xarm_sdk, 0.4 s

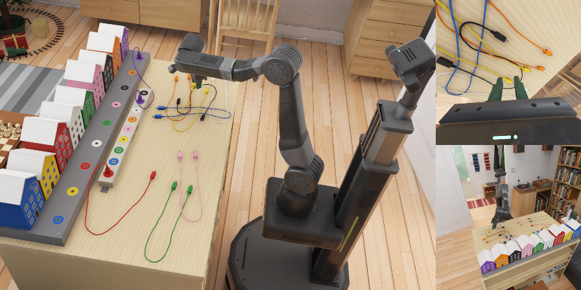R 515 -298 944, -5 -35 -94, 63 -74 24, 24. Base. Camera 299 1066 1962, 6 -71 -70, -99 -15 7
arm.set_servo_cartesian([515.2, -298.1, 944.0, 165.5, 14.5, 36.6])
arm.set_gripper_position(185)
base.move(0.0, 0.0, 0.0)

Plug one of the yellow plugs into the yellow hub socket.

arm.set_servo_cartesian([492.1, -314.1, 939.1, 174.5, 36.1, 73.9])
base.move(-0.1, 0.0, 0.0)
